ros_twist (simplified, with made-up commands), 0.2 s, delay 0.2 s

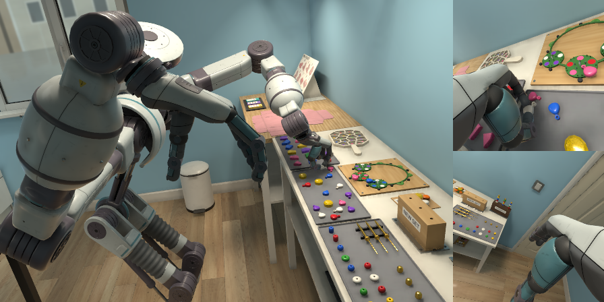R 476 -703 1299, 0 0 -100, 100 0 0, 119, tips 21 -14 152, 30 130 154, 6 130 155. L 707 156 876, 0 0 -100, -67 -74 0, 6, tips 24 -38 133, 27 -74 135, 9 -55 81. Camera 610 -1231 1546, -19 91 -37, 98 15 -13

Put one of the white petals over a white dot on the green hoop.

right_twist: {linear: {x: -0.001, y: -0.001, z: 0.000}, angular: {x: 0.00, y: 0.00, z: 0.00}}
right_gripper: {position: 0.119}
right_thumb: {thumb_x: 0.000, thumb_y: 0.000, thumb_z: 0.000}
right_index: {index_x: 0.000, index_y: 0.000, index_z: 0.000}
right_middle: {middle_x: 0.000, middle_y: 0.000, middle_z: 0.000}
left_twist: {linear: {x: 0.156, y: 0.029, z: 0.029}, angular: {x: -0.02, y: -0.01, z: -1.30}}
left_gripper: {position: 0.000}
left_thumb: {thumb_x: 0.000, thumb_y: 0.000, thumb_z: 0.000}
left_index: {index_x: 0.000, index_y: 0.000, index_z: 0.000}
left_middle: {middle_x: 0.000, middle_y: -0.005, middle_z: -0.006}
